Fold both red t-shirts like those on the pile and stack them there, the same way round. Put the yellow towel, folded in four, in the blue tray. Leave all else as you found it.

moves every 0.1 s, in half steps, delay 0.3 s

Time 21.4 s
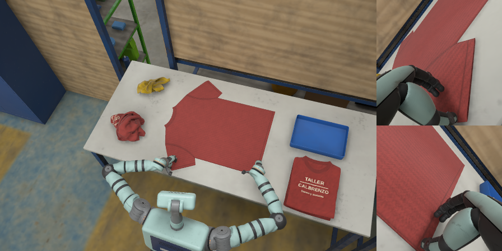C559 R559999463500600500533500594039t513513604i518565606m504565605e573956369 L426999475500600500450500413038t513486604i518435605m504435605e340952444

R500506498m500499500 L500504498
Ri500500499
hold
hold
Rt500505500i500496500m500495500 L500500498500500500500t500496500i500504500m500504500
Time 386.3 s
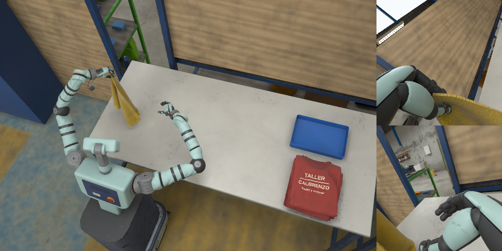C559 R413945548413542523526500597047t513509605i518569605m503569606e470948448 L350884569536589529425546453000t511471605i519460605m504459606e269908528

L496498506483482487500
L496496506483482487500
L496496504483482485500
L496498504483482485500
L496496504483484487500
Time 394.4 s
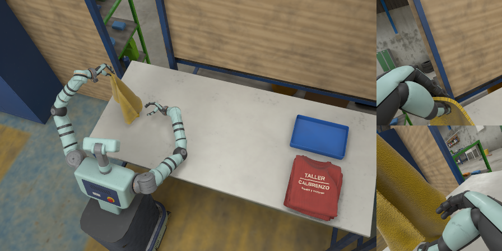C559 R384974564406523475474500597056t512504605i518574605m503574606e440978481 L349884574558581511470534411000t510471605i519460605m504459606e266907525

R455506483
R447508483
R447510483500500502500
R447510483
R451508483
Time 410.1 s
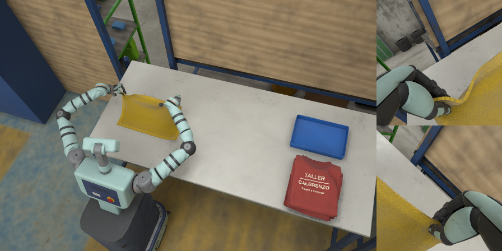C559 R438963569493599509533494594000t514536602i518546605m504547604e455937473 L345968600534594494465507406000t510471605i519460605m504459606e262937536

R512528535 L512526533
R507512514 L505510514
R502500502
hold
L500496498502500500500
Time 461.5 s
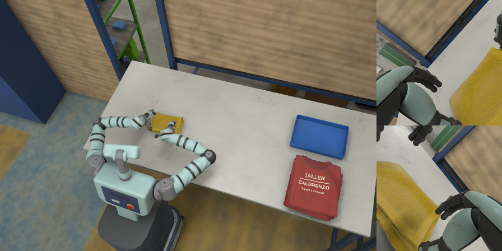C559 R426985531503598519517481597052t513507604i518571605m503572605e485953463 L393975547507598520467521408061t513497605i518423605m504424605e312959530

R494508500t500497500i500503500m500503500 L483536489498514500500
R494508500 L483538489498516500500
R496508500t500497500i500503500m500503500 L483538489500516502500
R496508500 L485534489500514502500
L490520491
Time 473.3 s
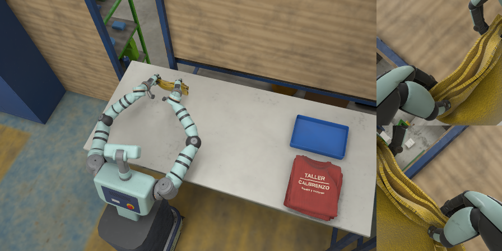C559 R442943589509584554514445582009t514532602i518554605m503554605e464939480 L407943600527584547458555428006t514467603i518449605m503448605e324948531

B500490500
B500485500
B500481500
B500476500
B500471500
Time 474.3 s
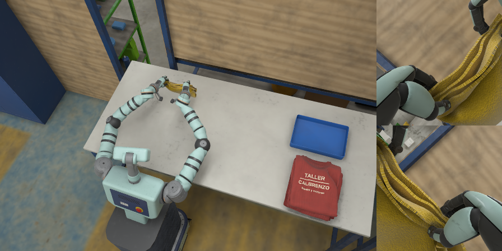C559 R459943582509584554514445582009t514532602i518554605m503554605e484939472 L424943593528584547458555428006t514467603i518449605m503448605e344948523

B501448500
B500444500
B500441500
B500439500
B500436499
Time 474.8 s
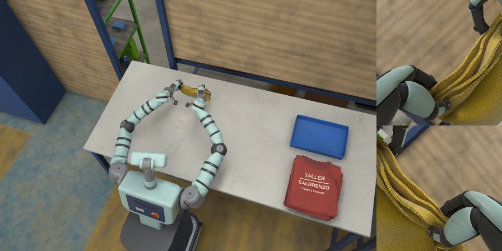C559 R481943574509584554514445582009t514532602i518554605m503554605e504939465 L447943585528584547458555428006t514467603i518449605m503448605e364948516

B500434499
B501432500
B501431500
B500429500
B500428500
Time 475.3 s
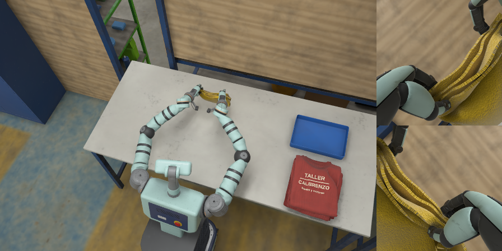C559 R518943560509584554514445582009t514532602i518554605m503554605e544939450 L483943572528584547458555428006t514467603i518449605m503448605e404948501

B500427499
B500427499
B500427500
B501427500
B501427500
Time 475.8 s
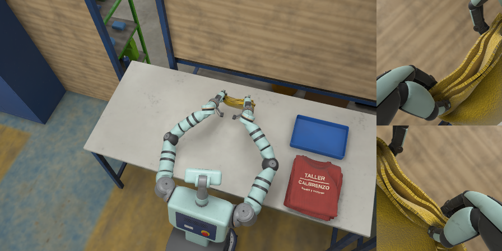C559 R551943548509584554514445582009t514532602i518554605m503554605e574939439 L517943559528584547458555428006t514467603i518449605m503448605e434948490

B500428500
B500430500
B500431499
B500432499
B500435500
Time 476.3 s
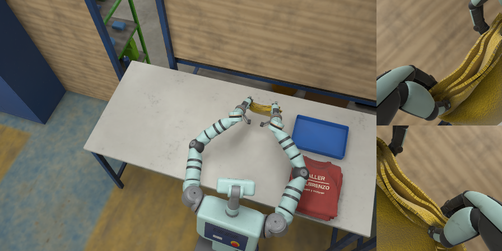C559 R590943534509584554514445582009t514532602i518554605m503554605e612939425 L556943545528584547458555428006t514467603i518449605m503448605e472948476

B501437500
B501439500
B500443500
B500446500
B500449499
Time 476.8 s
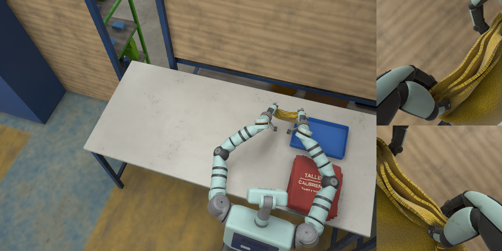C559 R628943519509584554514445582009t514532602i518554605m503554605e653939409 L594943531528584547458555428006t514467603i518449605m503448605e513948461

B500452499
L496498498 B500456500
B500461500
B500465500
B500469500
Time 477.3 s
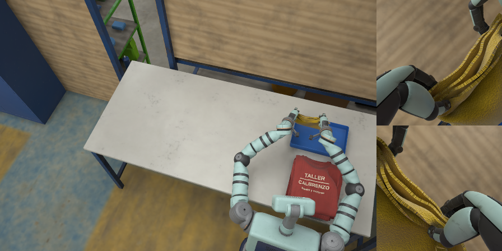C559 R653943510509584554515445582009t514532602i518554605m503554605e675939401 L619943521528584547458555428006t514467603i518449605m503448605e535948453

B500473500
B500478500
B501483500
R494496498 B501487500
B500492500
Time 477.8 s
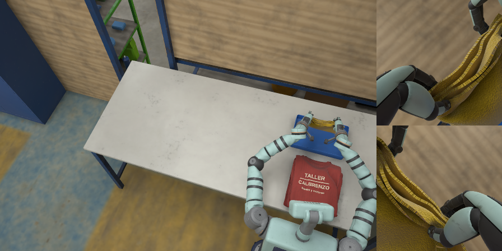C559 R671943503509584554515445582009t514532602i518554605m503554605e693939394 L637943515528584547457555428006t514467603i518449605m503448605e553948446

hold
hold
hold
hold
hold
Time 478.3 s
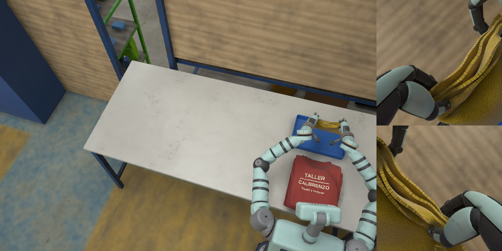C559 R677943501509584554515445582009t513532602i518554605m503554605e698939392 L643943513528584547457555428006t514467603i518449605m503448605e558948444

hold
hold
hold
hold
R500500498 L500500500
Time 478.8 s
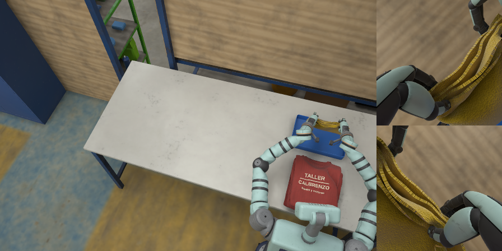C559 R676943501509584554514445582009t514532602i518554605m503554605e698939392 L642943513528584547458555428006t514467603i518449605m503448605e558948444

R503514512 L503512512
R508530527 L509530525
R512550539 L514550537
R513566545 L515564545500498500500
R514574541 L512572541
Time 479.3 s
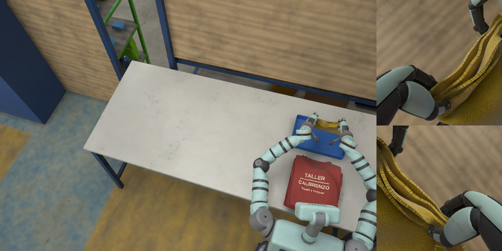C559 R677945504509584554514445582009t514532602i518554605m503554605e697939393 L643945515528584547458555428006t514467603i518449605m503448605e559948444

R510576531500500500500 L510576531
R507580520 L509580521500500500500
R505578514500500500500 L505578514
R504564506498500500500 L502564508
R502544498 L502544502498500502500
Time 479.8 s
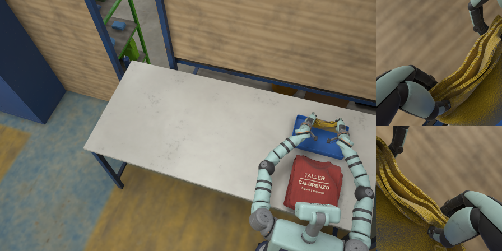C559 R681966515509584553515446583009t514532602i518554605m503554605e687947399 L646966526527584547458554427006t514467603i518449605m503448605e567955443

R498520494 L500520496
hold
hold
hold
hold
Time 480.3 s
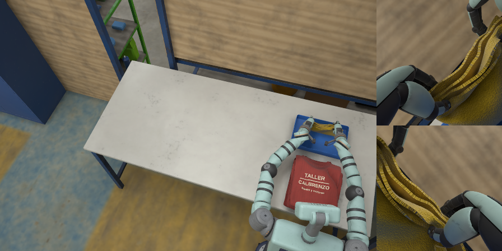C559 R681979518509585552514447584009t513532602i518554605m503554605e677953401 L647979529526585546457553426006t514467603i518449605m503448605e571960441

hold
hold
hold
L498496492
hold
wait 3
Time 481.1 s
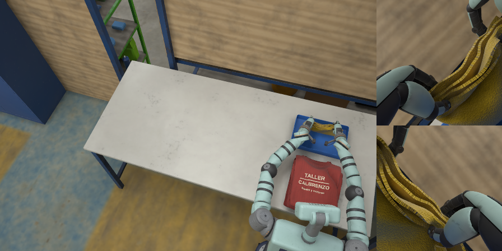C559 R681979518509585552515447584009t513532602i518554605m503554605e677953401 L647979528526585546457553426006t514467603i518449605m503448605e571961441

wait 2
R495512480494500500500 L495510486496500502500
R492528469488500501500 L491528475490500505500
R488542461482500505500 L490542465483500509500e490512501
R485550455478500505500e527518490 L486552459479500513500
R485556453476500505500e519516491 L484554457479500513500
R485556455476500505500i500490497e508518494 L486554457479500513500
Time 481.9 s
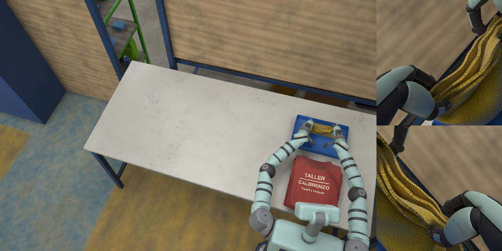C559 R680985514508589545515454588009t513532603i518553605m503554604e683956399 L646985524523589539456545423006t514467603i518449605m503448605e568963442

R486546465480500503500t501511496e498518500 L488546467481500511500
R493534478486500503500 L491534479488500507500
R497516488492498502500m501496499 L497516488
R498502492 L500502494498500500500
L498498496498500500500
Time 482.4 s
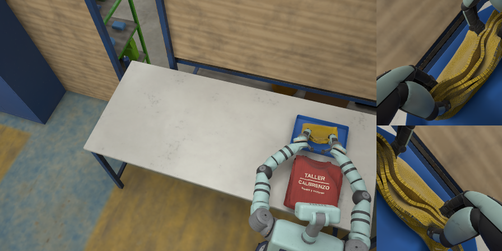C559 R677999505505596528517472594009t514531603i518552605m503553604e687960397 L642999515514596524452528417005t514467603i518450605m503449604e565967441

hold
Rt500513496
hold
Ri499491497m500496499 L500496496
R498496494
Ri499490497
R498496494m500495499
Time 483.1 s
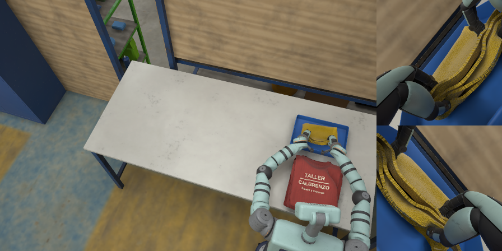C559 R676999504505596526516474595009t514531604i518552605m504553604e687961397 L642999514513597522452526416005t514467603i518450605m503449604e565968441

hold
Rt501514495
Ri500489497
Rm500495498 Li499509497
Rt500510496i500492497m500497499 Lt500492497i499506498m500502499
Rt499499499i499501499m500503500 Lt499503500i500498500m500496500
Rt499489500i499509500m500509500 Lt499514501i500490501m500490501
Rt499487500i499511500m500510500 Lt499516501i500488501m500490501
Rt499486500i500511500m500510500 Lt500515501i500488500m500491501
Rt499492500i500506500m500505500 Lt500508500i500494500m500496500
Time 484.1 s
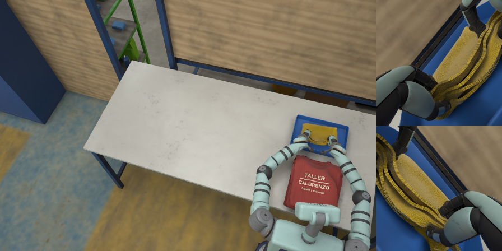C559 R676999504505596526516474595011t514529604i518552605m503553605e688961397 L642999514513597522452526416009t513469603i517448605m503447604e565968441

Rt500497500i500502500m500502500 Lt500503500i500499500
Rt500501500i500499500m500499500
Lt500499500
Rt500503500m500500501
Rt501509499i500496499m500499500
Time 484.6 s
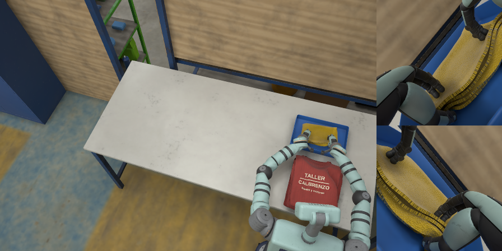C559 R676999504505597526516474595035t513515604i517563605m503563605e688961397 L642999514513597522452526416035t513484604i517437605m503437605e565968441

Rt501514497i500492498m500497499
Rt501512498i500492499m500496499
Rt500505500i500496500
Rt500499501i500500501
Rm500498500
Rt500498500
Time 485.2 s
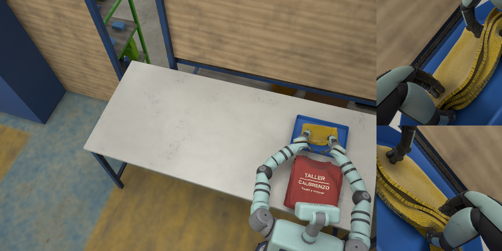C559 R676999504505596526516474595017t514528602i518556604m503560604e688961397 L642999514513597522452526416033t513484604i517438606m503437605e565968441

Rt500499500i500499500
Lt500501500
R499496490t500498501i500501501m500501501 L496496492
R497496484498502500500t500496501 L495496486i500499500
R493494480496500502500t499492501i500506500m500505501 L493494480498500502500
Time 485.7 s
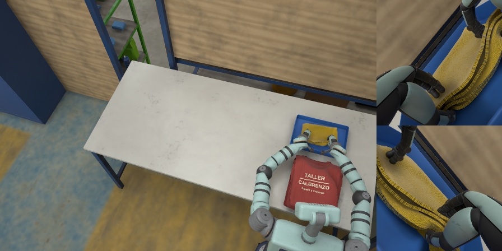C559 R676999504505596526516474595020t513525603i517557605m503558604e688961397 L642999514513597522452526416033t513484604i517438606m503437605e565968441

R489494475496500502500t500492501 L491494475496500504500
R491490475494500502500t500494500 L491490477494500504500
R495484480494500502500i500502500 L493484482
R495480486 L497480488496500502500
R497476490498500500500 L496478492
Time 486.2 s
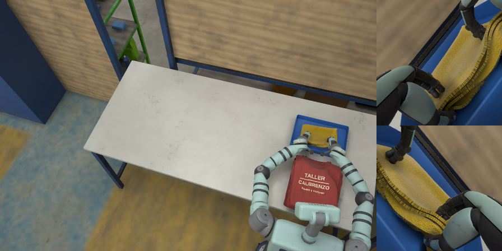C559 R675999500504597523517477596032t513517605i518562605m503563606e691961396 L641999510511597520452523416035t513484604i517437606m503437605e562969441

R498472494 L498472494
R498470494 L498470496
R498474494 L498472496
R498478496 L498478496
R500486496 L500486496
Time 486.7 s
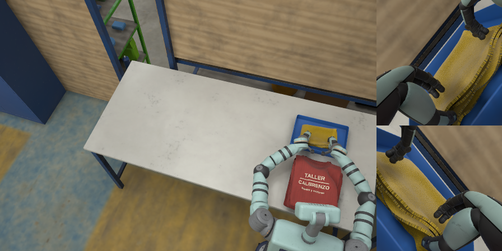C559 R674994497504598520517479596035t513516604i518563605m503563606e694958395 L640994508510598518451521415035t513484604i517437606m503437605e561966442

R500492496
hold
hold
R500488498t500498500i500502500m500501499 L498488496t500502500i500499500m500498500
R500478496t500497500i500503500m500503499 L498478496t500503500i500497500m500497500
R498470496t500495500i500505500m500505500 L498468496t500505500i500496500m500495500
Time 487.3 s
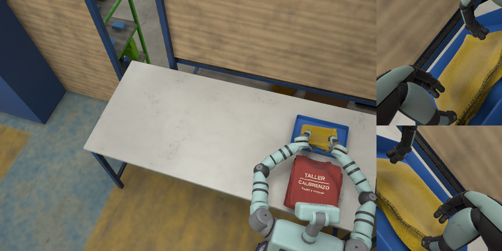C559 R674991497504598520517479596035t513516604i518563605m503563606e694957395 L640991508510598518451521415035t513484604i517437606m503437605e561965442

R498464496t500498500i500502500m500503500 L498462496t500502500i500498500m500498500
R498462496t500495500i500505500m500505500 L498462498t500506500i500495500m500495500
R500464496t500498500i500502500m500502500 L500464498t500502500i500498500m500498500
R500468496t500493500i500507500m500506500 L498468498t500507500i500493500m500493500
R500470496t500498500i500502500m500502500 L496470496t500502500i500498500m500498500
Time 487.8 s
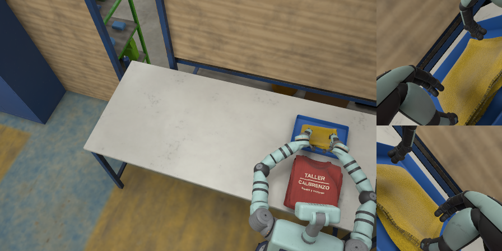C559 R674985497503598520517479596042t513512604i518567605m503567605e694953395 L640985508510598518451521415042t513488604i518433606m503433605e561961443

R500472494t500493500i500507500m500507500 L496472496t500507500i500493500m500493500
R500474492t500498500i500501500m500502500 L496474496t500502500i500498500m500498500
R502474492t500493500i500507500m500507500 L494474496t500507500i500493500m500493500
R502474492t500498500i500501500m500502500e500484500 L494474496t500502500i500498500m501498500
R502472492t500493500i500507500m500507500 L494472496t500507500i500493500m501493500
